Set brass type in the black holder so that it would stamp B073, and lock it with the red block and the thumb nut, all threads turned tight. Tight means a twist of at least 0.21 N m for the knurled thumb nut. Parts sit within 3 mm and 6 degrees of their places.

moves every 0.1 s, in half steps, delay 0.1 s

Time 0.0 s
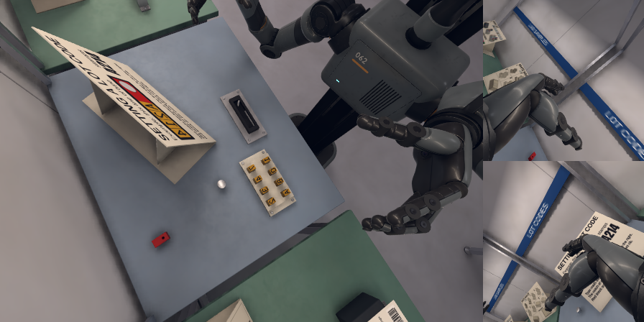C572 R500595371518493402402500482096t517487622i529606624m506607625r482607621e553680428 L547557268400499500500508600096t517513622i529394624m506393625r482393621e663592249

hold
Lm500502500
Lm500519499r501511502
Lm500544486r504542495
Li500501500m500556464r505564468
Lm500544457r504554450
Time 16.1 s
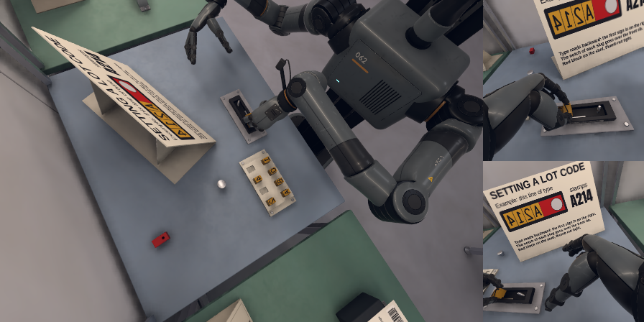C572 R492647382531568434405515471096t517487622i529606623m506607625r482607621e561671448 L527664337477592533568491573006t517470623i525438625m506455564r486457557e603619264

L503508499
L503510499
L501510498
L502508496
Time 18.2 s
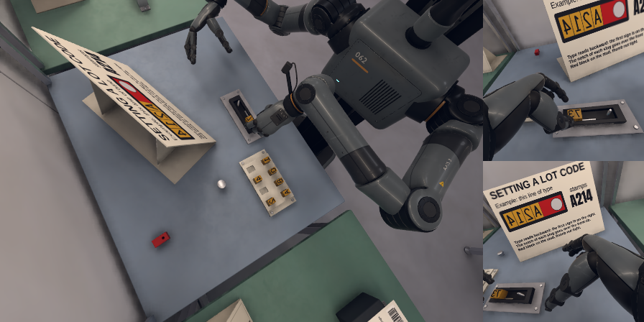C572 R492647382531568434405515471096t517487622i529606623m506607625r482607621e561671448 L531658327476592532568492573017t517477624i526430625m506457573r487459564e611615257

Re500500500 L538494410497504501500
L538496407
L539496408497502501500
L540500411496502500500
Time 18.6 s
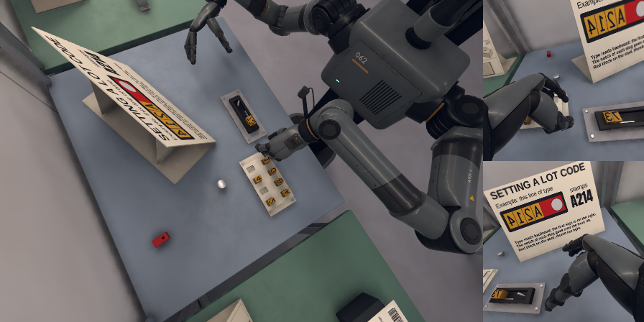C572 R492647382531568434405515471096t517487622i529606623m506607625r482607621e560671448 L538657310476592531569493572017t517477624i526430625m506456575r487459566e626615249

L536508415
L531522426498502499500
L520530454
L507532481
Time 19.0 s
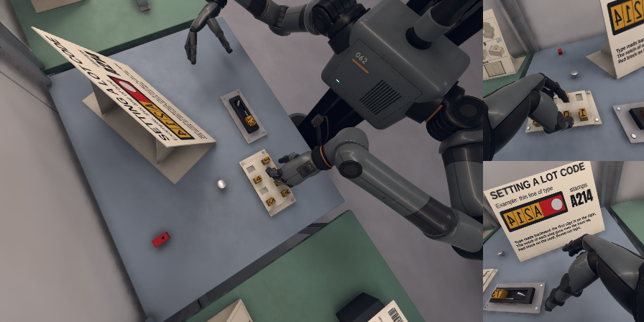C572 R492647382531568434405515471096t517487622i529606623m506607625r482607621e561671448 L546661293477593530570495571017t517477624i526430625m506456575r487459566e648615244

L499522497
hold
hold
hold
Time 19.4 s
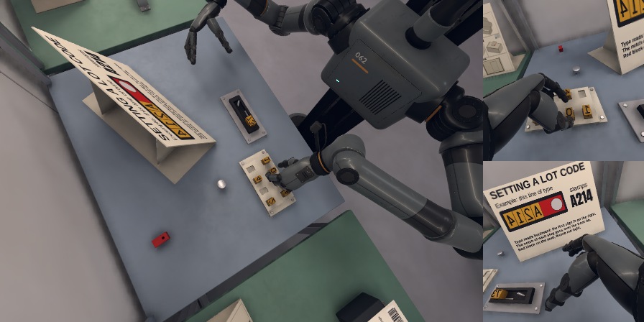C572 R492647382531568434405515471096t517487622i529606623m506607625r482607621e561671448 L546664293477593530570494571017t517477624i526430625m506456575r487459566e648616244

L502508501499500502500
L501516503
L501520503
L500518500
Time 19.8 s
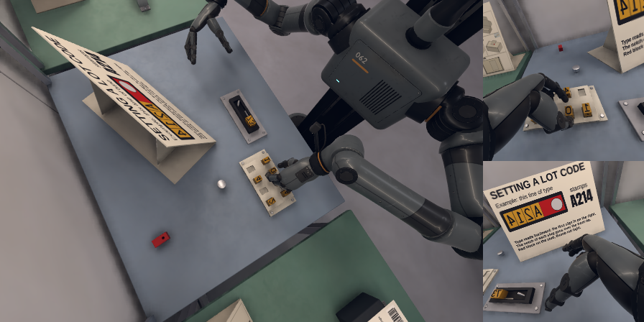C572 R492647382531568434405515471096t517487622i529606623m506607625r482607621e561671448 L546667293476593530570495571017t517477624i526430625m506456575r487459566e648617244

L500512500
hold
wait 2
L500502500t500494500i500504500
Lt500489500i499510500
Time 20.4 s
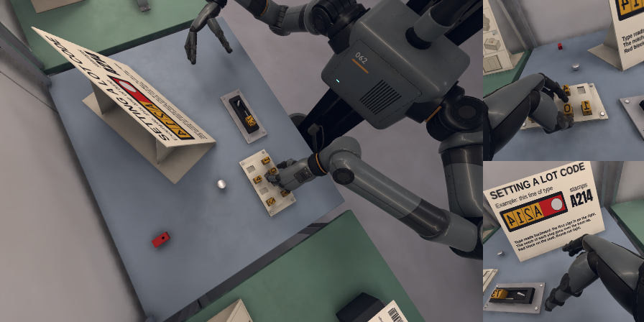C572 R492647382531568434405515471096t517487622i529606623m506607625r482607621e561671448 L546668293476592530570495571017t517477624i526430625m506456575r487459566e648618244

L500502500t500488500i499511500
L500502500t500499500i500502500
Lt501494498i500505498m500500499r500500499
Lt501489496i499510496m500500497r500500497
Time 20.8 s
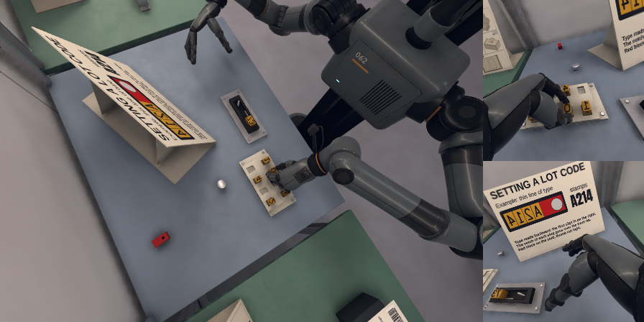C572 R492647382531568434405515471096t517487622i529606623m506607625r482607621e561671448 L546668293476592530570495571008t517471624i525436625m506456575r487459566e648618244

L500492500t502485495i499514495
L500478500m500500497r500500497
L497450505t503485496i499515495m500500497r500500497
L494432517t503486496m500500497
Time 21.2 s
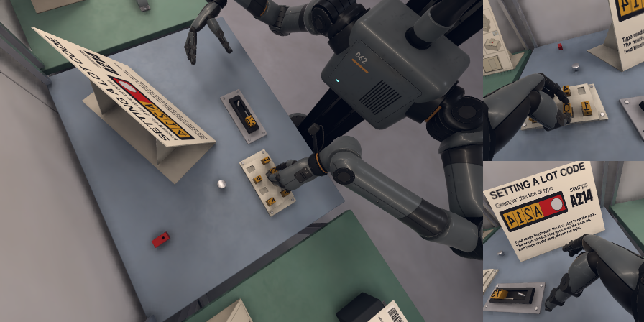C572 R492647382531568434405515471096t517487622i529606623m506607625r482607621e561671448 L546666293476593530570495571006t516469623i525437625m506456571r487459563e648616244

L479444550m500500497r500500497
L463470582500502500500
L455488600m500500497r500499497
L453494604
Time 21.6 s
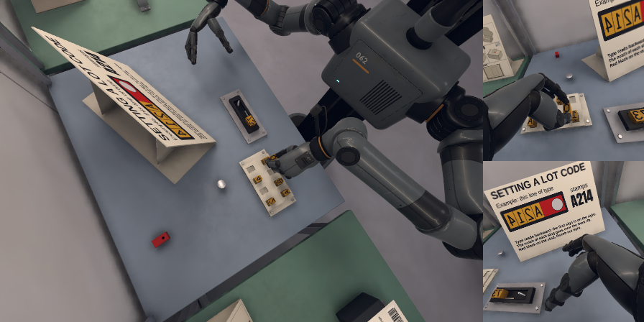C572 R492647382531568434405515471096t517487622i529606623m506607625r482607621e561671448 L541656305476593530571495571006t515469623i525437625m506456568r487459560e631614248

L455494603
L458494602t504486496m500500497r500499498
L458494602e401502564
L458498597
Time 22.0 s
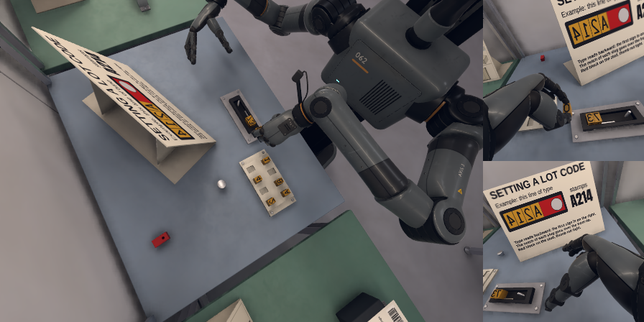C572 R492647382531568434405515471096t517487622i529606623m506607625r482607621e561671448 L532655325477593530571495571006t515469623i525437625m506456565r487458558e614613256

L468514576
L480530546
L493536519
L498534504
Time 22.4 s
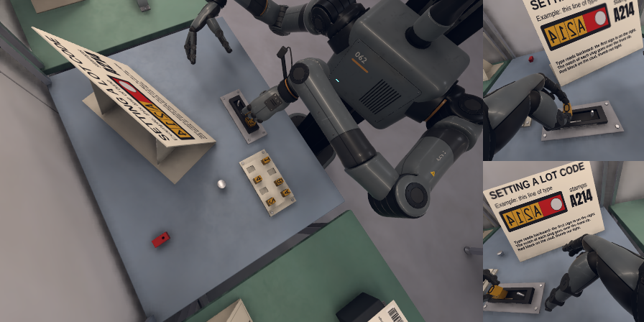C572 R492647382531568434405515471096t517487622i529606623m506607625r482607621e561671448 L524659341477593529571496571006t516469623i525437625m506456564r486458556e599615268

L501522498
hold
hold
hold
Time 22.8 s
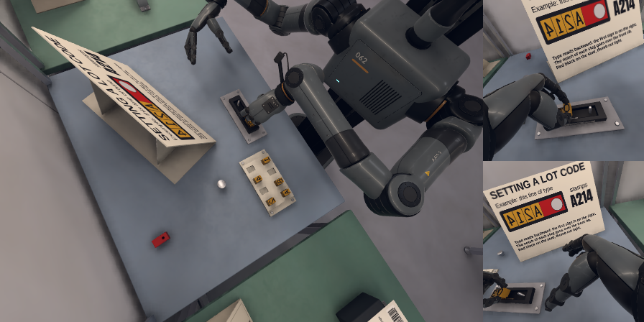C572 R492647382531568434405515471096t517487622i529606623m506607625r482607621e561671448 L524663341476593529571496571006t516469623i525437625m506456563r486458556e599617268

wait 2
L501500498500498500500
hold
L503502499500498500500
L504502497501496498500
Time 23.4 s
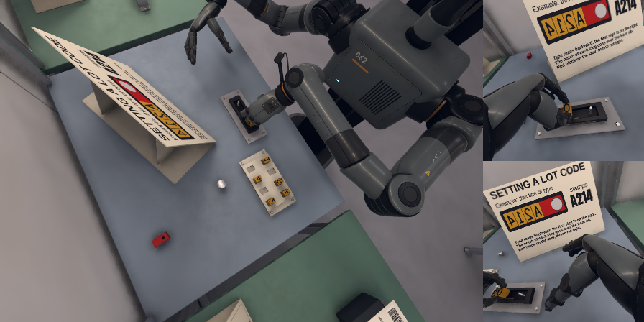C572 R492647382531568434405515471096t517487622i529606623m506607625r482607621e561671448 L525663341476593529570496571006t516469623i525437625m506456563r486458556e599617268

L502502496501496498500
L501502498500496500500
L501502498500496500500
L503504499
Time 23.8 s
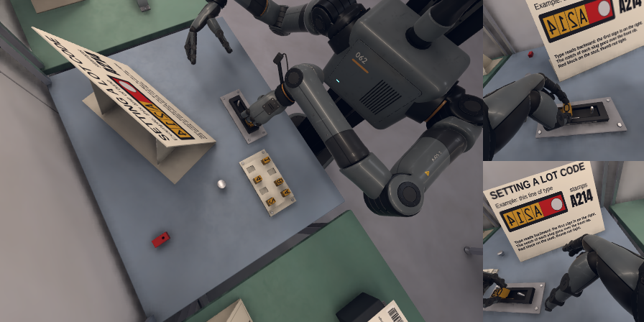C572 R492647382531568434405515471096t517487622i529606623m506607625r482607621e561671448 L525663340476593529568495573006t516469623i525437625m506456563r486458556e599617268

L503506499
L502508496t505486496m500499500
L502508496
L501508498
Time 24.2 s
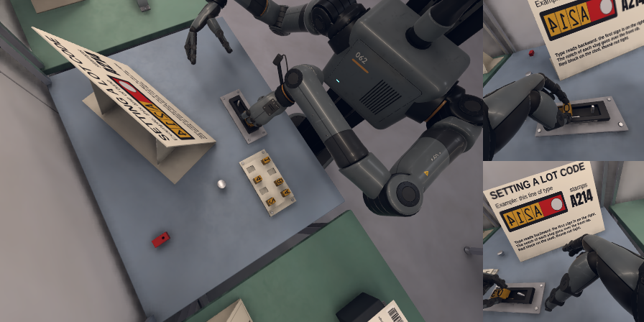C572 R492647382531568434405515471096t517487622i529606623m506607625r482607621e561671448 L525665340476593529567495574006t517469623i525437625m506456563r486458556e599617268

L501508498
L501508498
L501506498
hold
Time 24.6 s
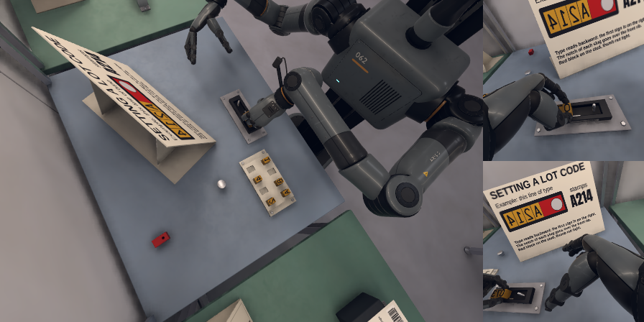C572 R492647382531568434405515471096t517487622i529606623m506607625r482607621e561671448 L525667340476593529567495574006t517469623i525437625m506455563r486458556e599618268

hold
hold
L500502500t501493498i499508498
Lt499500500i500501500
Lt500501500i500499500
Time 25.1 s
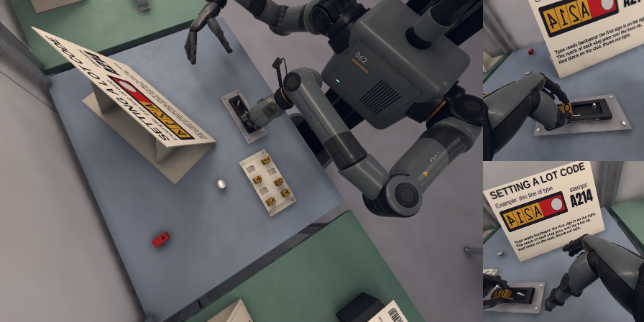C572 R492647382531568434405515471096t517487622i529606623m506607625r482607621e561671448 L525667340476593529567495574007t517469623i525437625m506455563r486458556e599618268

Lt500501500i500498500
Lt501502500i500498500
L502498501t500502500i500497500
L502484501t500506500i500495500m500501504r500501504
L503468495t500505500i500496500m500500506r500502506
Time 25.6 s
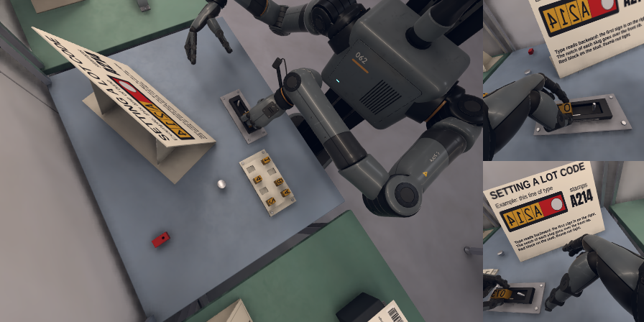C572 R492647382531568434405515471096t517487622i529606623m506607625r482607621e561671448 L525666340476593529567495574013t517474624i525433625m506455564r487458557e599618268

L510456474m500500506r500502508
L524456449t500501500m500500506e541490460
L533470425m500500505r500500504e562496443
L540488411500502500500m500501504
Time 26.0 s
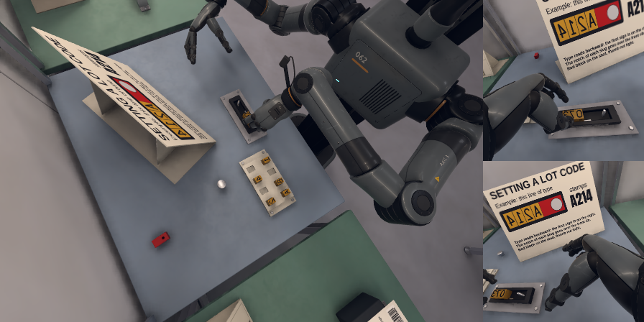C572 R492647382531568434405515471096t517487622i529606623m506607625r482607621e561671448 L530658330476593529567495574017t517477624i526430625m506456572r487460565e608615260

L543498405m500500503r500500502
L543498405500502500500
L543498405500502500500m500500501
L543498405
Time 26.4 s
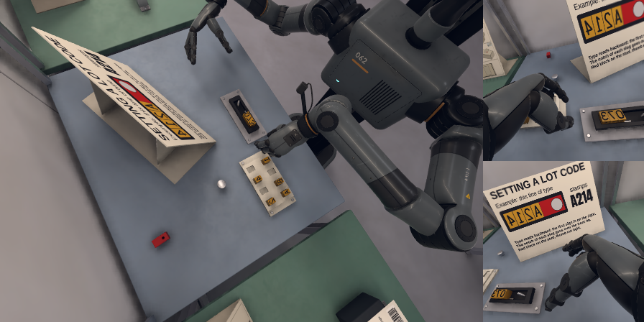C572 R492647382531568434405515471096t517487622i529606623m506607625r482607621e561671448 L539657310475592529569495573017t517477624i526430625m506456575r487460567e629614248

L545498406500502500500
L542498407
L539508412500502500500
L535520421
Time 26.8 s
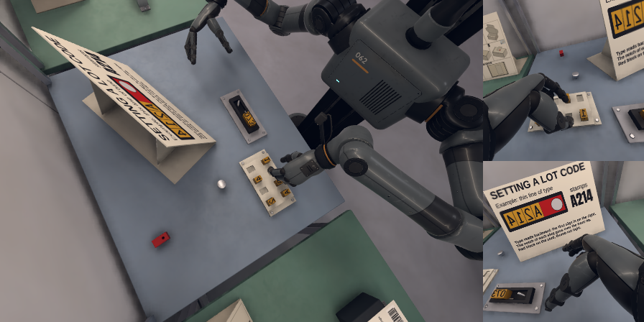C572 R492647382531568434405515471096t517487622i529606623m506607625r482607621e561671448 L548658290476592530570495572017t517477624i526430625m506456575r487460567e652613244

L523530451
L509532482
L501524498
L500510500498500499500
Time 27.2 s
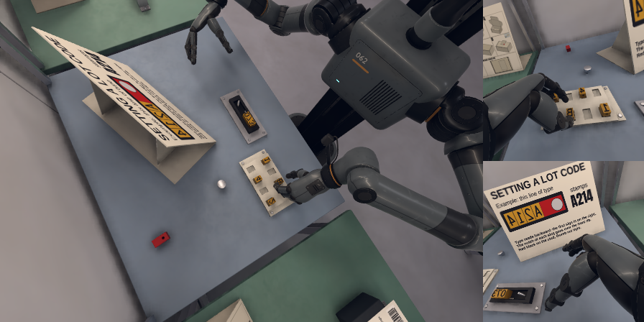C572 R492647382531568434405515471096t517487622i529606623m506607625r482607621e561671448 L551664284476592530570495572017t517477624i526430625m506456575r487460567e659614245

L500500500
hold
hold
hold
L499508502500502500500
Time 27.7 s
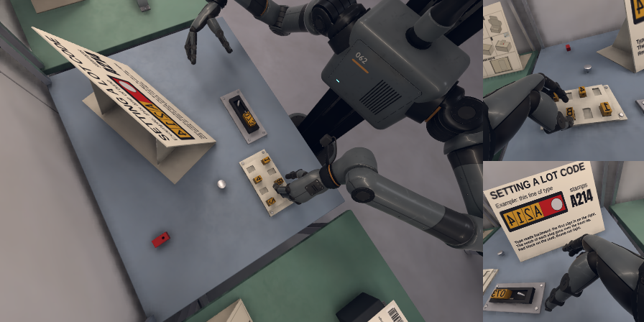C572 R492647382531568434405515471096t517487622i529606623m506607625r482607621e561671448 L551664284476593529570496571017t517477624i526430625m506456575r487460567e659614245

L498518504
L498522504
L499520502
L500514500
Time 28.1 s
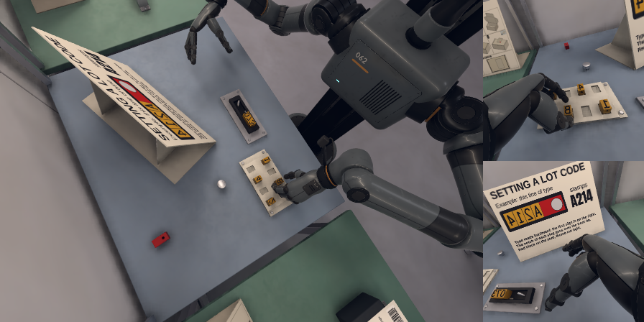C572 R492647382531568434405515471096t517487622i529606623m506607625r482607621e561671448 L551667285476593529570496571017t517477624i526430625m506456575r487460567e658616245

hold
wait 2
Lt500494500i500506500
L501502498t500489500i499511500
Lt500488500i499512500
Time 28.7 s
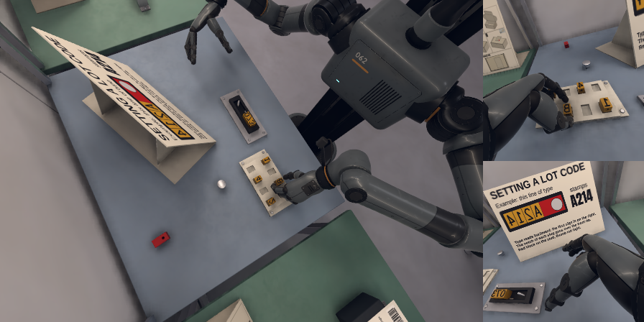C572 R492647382531568434405515471096t517487622i529606623m506607625r482607621e561671448 L551668285476593529570496571016t517476624i525431625m506456575r487460567e658616245

L500502500t500497499i500503499
L500502500t501493498i500507497m500500498r500500498
L500502500t502487495i499513494m500500497r500500497
L500492500t502486496i499514495
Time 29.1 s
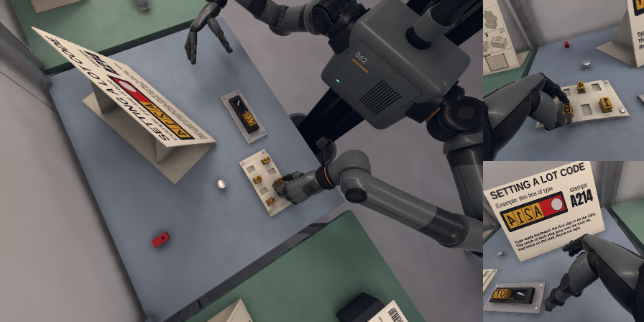C572 R492647382531568434405515471096t517487622i529606623m506607625r482607621e561671448 L551669284476593529570496571007t517471624i525437625m506456574r487460566e658617244

L499476502t502484496i499515495m500500497r500500497
L497448507m500500497r500500497
L491432520t503485496m500500497
L475446552m500500497r500500497
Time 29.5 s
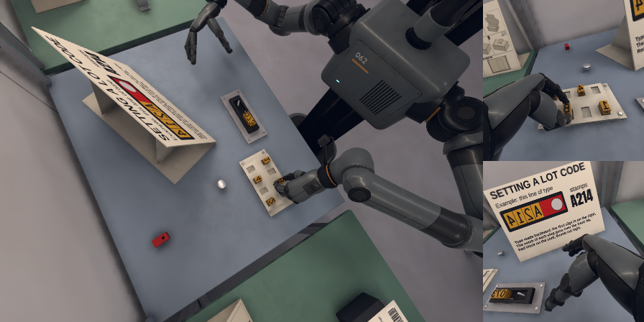C572 R492647382531568434405515471096t517487622i529606623m506607625r482607621e561671448 L550661285476593529570496571006t515469623i525438625m506456570r487460562e657613244

L460472585503500499500
L452490601m500500497r500500497
L451494603
L453496604t504485496m500500497r500499498
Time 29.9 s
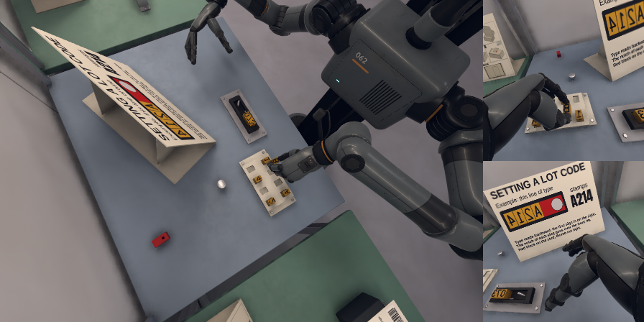C572 R492647382531568434405515471096t517487622i529606623m506607625r482607621e561671448 L542656303477592530570494571006t515469623i525438625m506456567r487460559e634614247

L453494604
L453496604
L453496604m500499498r500499499
L453496604
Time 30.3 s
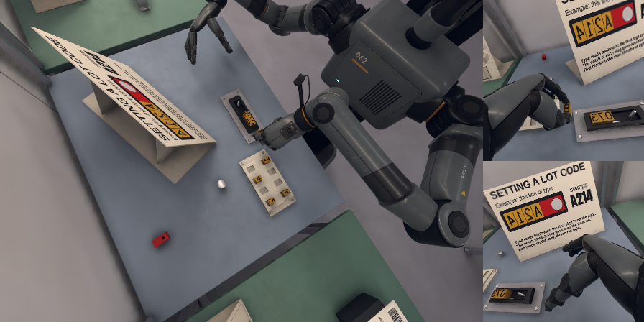C572 R492647382531569434405515471096t517487622i529606623m506607625r482607621e561671448 L533655322477592530570495571006t515469623i525438625m506456565r487459558e616614254

L456498597
L468512576
L479528550
L490536522
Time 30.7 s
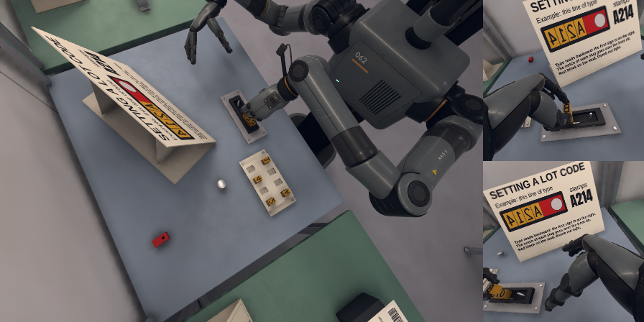C572 R492647382531568434405515471096t517487622i529606623m506607625r482607621e561671448 L523657343477593530570495571006t515469623i525438625m506455563r487458557e597613270

L498536504t505485495r500499500
L502522496
L503508499500502500500
hold
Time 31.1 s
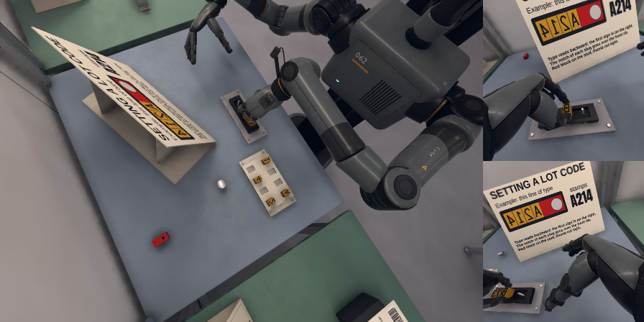C572 R492647382531568434405515471096t517487622i529606623m506607625r482607621e561671448 L522663345477592530570495571006t516469623i525438625m506455563r486457557e596615271

hold
hold
hold
L501500498500498500500
L502502496
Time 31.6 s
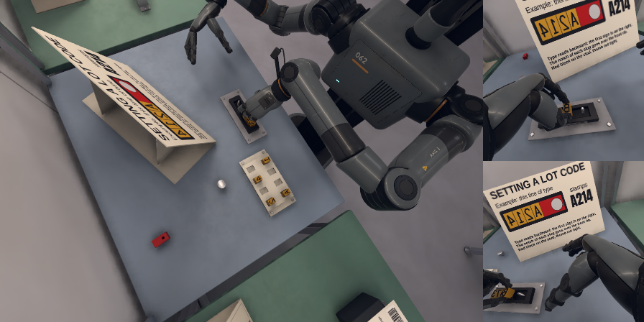C572 R492647382531568434405515471096t517487622i529606623m506607625r482607621e561671448 L522663345477593530571495570006t516469623i525438625m506455563r486457557e596615271

L502502496500496500500
L502502496501496498500
L502502496
L504504497500498500500
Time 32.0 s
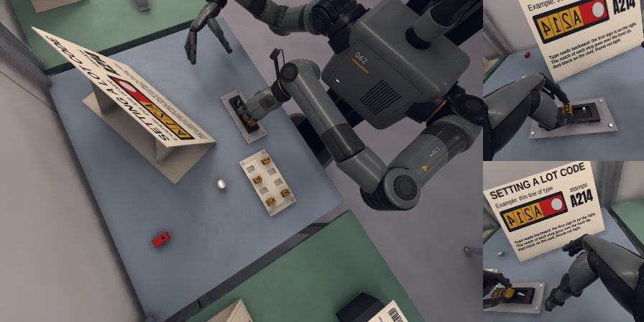C572 R492647382531568434405515471096t517487622i529606623m506607625r482607621e561671448 L523664344477593530569494572006t516469623i525438625m506455563r486457557e596615271

L503506499498498499500
L501508498e499512502
L501508498e502510496
L502510496
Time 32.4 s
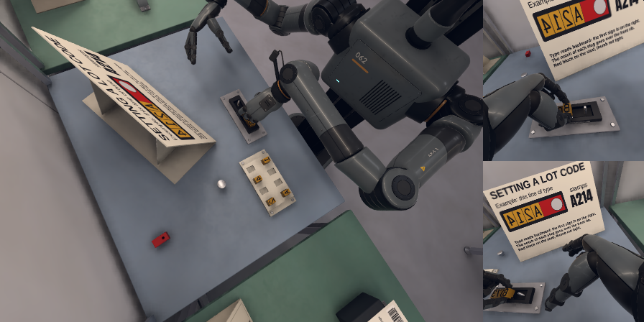C572 R492647382531568434405515471096t517487622i529606623m506607625r482607621e561671448 L523665344477593529568494573006t516469623i525438625m506455563r486457557e596617271

L502510496
L503508499
L502506501
L500504500
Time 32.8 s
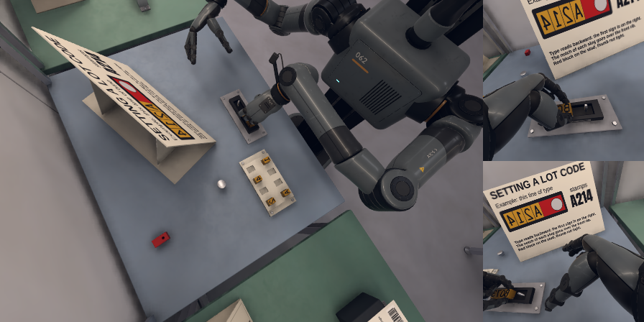C572 R492647382531568434405515471096t517487622i529606623m506607625r482607621e561671448 L523667343477593529568494573007t517469623i525438625m506455563r486457557e597617271

hold
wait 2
Rm500493500r500499500
Rm500467495r502480501
Rm500444474r504448488
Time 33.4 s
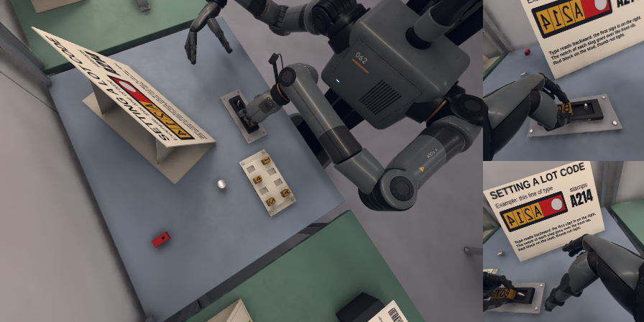C572 R492647382531568434405515471096t517487622i529606623m506597624r482603622e561671448 L523667343477593529568494573007t517469623i525438625m506455563r486457557e597618271

Ri500499500m500447458r505437459
Rm500469460r503455448
Rm500490476r501482458
Rm500497491r500498481
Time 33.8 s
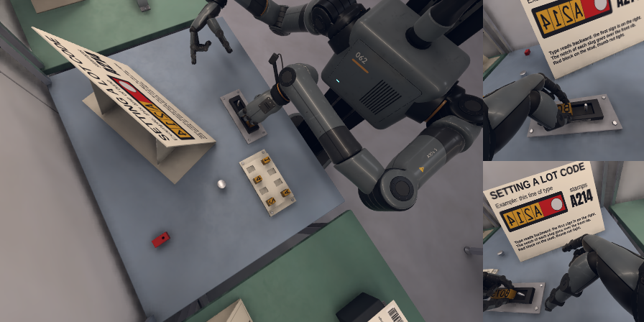C572 R492647382531568434405515471071t517487622i529605624m506545583r487540578e561671448 L523667343477593529568494573007t517469623i525438625m506455563r486457557e597618271

Rm500499494r500500493
R498498499500502500500t500502501i499492502m500500496 Lt503489497i499512496
R492492494500506500500t500508502i499487502r500500499 L500502500t501496499i500504499
R484484488500514500500t500511502i499484501 Lt500501500i500499500
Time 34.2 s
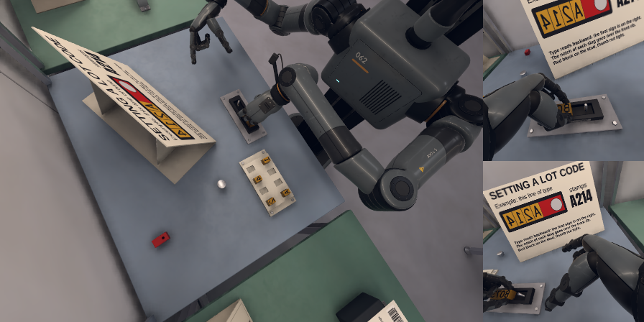C572 R492647382530568434405515472068t517488622i529601625m506544575r487540567e561671448 L523667343477593529568494573007t517470623i525438625m506455563r486457557e597618271

R471474477502524501500t500511501i499489500 Lt500501500
R460466468502532501500t500512500i499490500 Lt500502500i500498500
R453460464502536501500t500510500i499489500 Lt500502500i500498500
R451458463502538501500t500511500i499489500 L501496498t500505500i500494500m500500502r500501501
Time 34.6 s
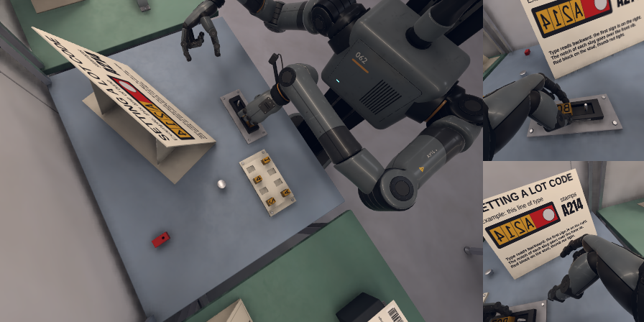C572 R485641376518569430402515490046t517502624i527585625m506544575r487540567e555668448 L523668343477593529568494573010t516472623i525436625m506455563r486457557e597618271

R453456464502540501500t500511500i499489500 L501480498i501493500m500501506r500501505
R454456462502540501500t500510500i500495500 L502460496502500501500m500502507r500503507
R454458462504538502500t500509500i500496500e434452486 L509440480505500503500i500499500m500501508r500502507
R454458462504538502500t500500499i500495499 L517430455510500507500m500500506r500501505
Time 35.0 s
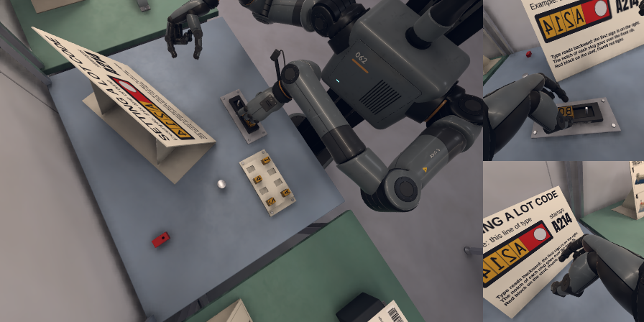C572 R474632368497570428403515518028t517515624i526574625m506544575r487540567e542659448 L524662343477593530568494573017t516476623i526429625m506457569r487459562e597616270

R455456459502538501500t501512498i499483496m500500498r500500498 L527446424519500511500r500500503
R455456459502538501500t500501500i500501500m500500499r500501500 L536470400524502516500r500500502e616526409
R454458458504538502500t500507499i500497499 L542482389525502516500m500500501e637538417
R454458458504540502500t499498501i501509502m500500501r500500501 L541484391525502516500
